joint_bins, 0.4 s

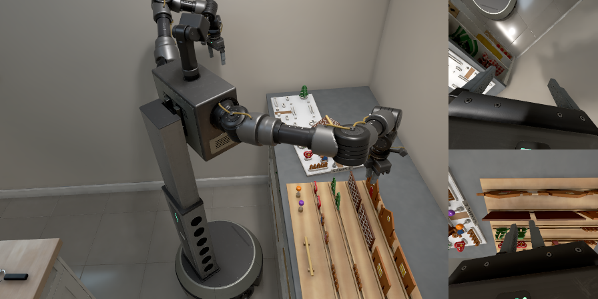R joints 111 69 -121 89 -79 8 -48, 455 -577 200, -1 0 -100, -40 -91 0, 24. L joints -30 130 24 113 -64 26 138, 440 455 334, 0 0 -100, 0 100 0, 110. Torso joints 898. Base. Camera -427 -1013 1189, 37 64 -67, 82 -57 -10

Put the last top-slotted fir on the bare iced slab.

122 127 129 157 136 119 92 57 128 128 128 128 128 128 128 255 128 128 128 128
